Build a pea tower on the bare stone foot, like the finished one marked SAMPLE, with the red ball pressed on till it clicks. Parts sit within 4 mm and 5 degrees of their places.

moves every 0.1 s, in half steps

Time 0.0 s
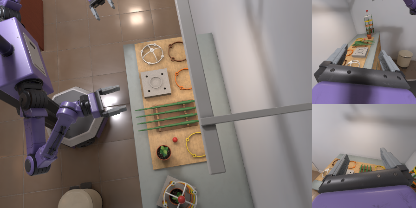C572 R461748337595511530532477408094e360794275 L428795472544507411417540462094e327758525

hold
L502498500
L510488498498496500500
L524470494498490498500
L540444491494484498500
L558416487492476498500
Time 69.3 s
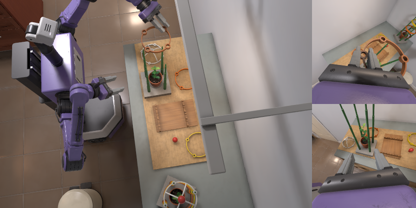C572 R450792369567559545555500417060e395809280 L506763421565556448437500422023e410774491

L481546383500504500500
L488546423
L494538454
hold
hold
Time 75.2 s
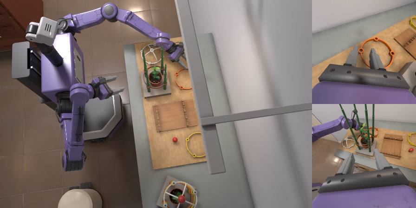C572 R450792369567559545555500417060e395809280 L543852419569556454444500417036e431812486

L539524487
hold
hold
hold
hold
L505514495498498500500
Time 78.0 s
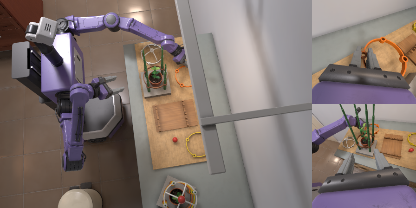C572 R450792370567559545555500417060e395809280 L550851416570555455446500416020e434818474

hold
hold
hold
L493464523500504500500
L486426546500508500500
L477384571500512500500
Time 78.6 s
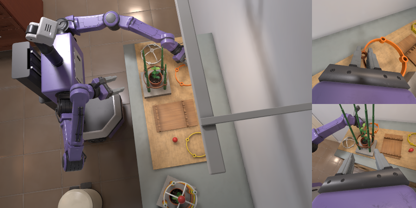C572 R450792369567559545555500417060e395809280 L549847419570555454445500416020e434816477

L466364581498512500500
L460354584498512500500e467430575
L454350580500510500500
L449348577500508500500
L442348572500506500500
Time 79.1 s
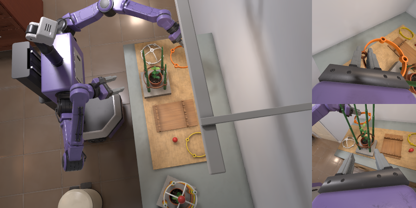C572 R450792370567559545556500417060e395809280 L542820434567555449440500420020e428803491

L438346568500506500500
L435346562
L430344553500504500500
L427344543
L421346526
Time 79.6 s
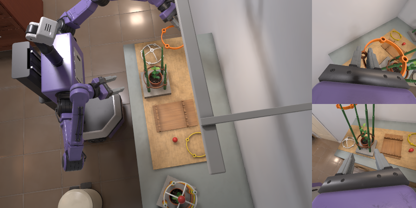C572 R450792370567559545556500417060e395809280 L529790446565555448437500422020e419790499

L416352506
L414366474
L414386444
L422420405
L432452375
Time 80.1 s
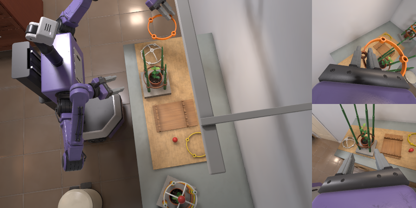C572 R450791370567559545555500417060e395809280 L513765441565555447437500422020e411779497

L448490353
L461516348
L475536360e503486457
L484544385e505492463
L490542423e505496477
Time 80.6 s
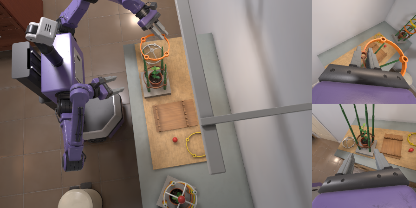C572 R450792369567559545555500417060e395809280 L505767414565555448437500422020e410774489

L494532454
L496520480500502500500
hold
hold
L500500500
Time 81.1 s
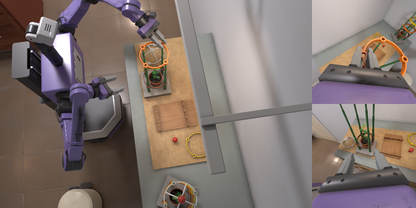C572 R450791370567559545555500417060e395809280 L505771408565555447437500423020e411774488

hold
hold
L500508500
L500516500
L500526498
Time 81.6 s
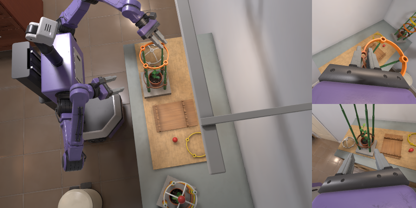C572 R450792370567559545555500417060e395809280 L505772408565555447437500423020e411775488

L502534498
L502544498
L500554500
L500564502
L498572500
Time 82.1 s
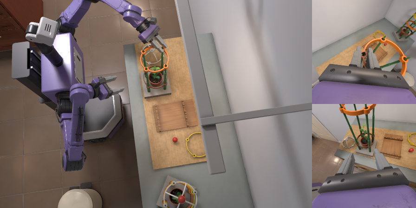C572 R450792370567559545555500417060e395809280 L505782408565555447437500422020e411777492

L498578500
L500584500500500502500
L500588500
L500588500
L498588500
